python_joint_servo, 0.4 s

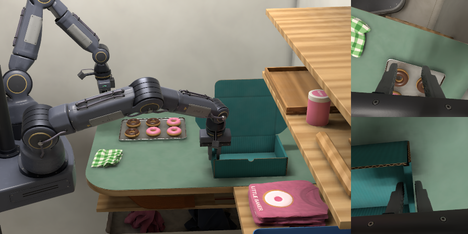R joints 15 69 18 51 -26 57 -62, 667 -220 61, 11 24 -97, -91 43 0, 18. L joints -6 27 -9 116 -25 40 4, 405 231 153, 0 0 -100, 23 97 0, 40. Torso joints 576. Base. Camera -147 -1585 1000, 39 81 -44, 90 -44 -2
right.servo_j([0.269, 1.201, 0.312, 0.886, -0.460, 0.989, -1.082])
right.gripper.move(0.018)
left.servo_j([-0.104, 0.464, -0.163, 2.019, -0.442, 0.695, 0.076])
left.gripper.move(0.040)
torso.move(0.576)
base.move(0.000, 0.000, 0.000)

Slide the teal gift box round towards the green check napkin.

right.servo_j([0.268, 1.202, 0.312, 0.883, -0.460, 0.991, -1.082])
right.gripper.move(0.010)
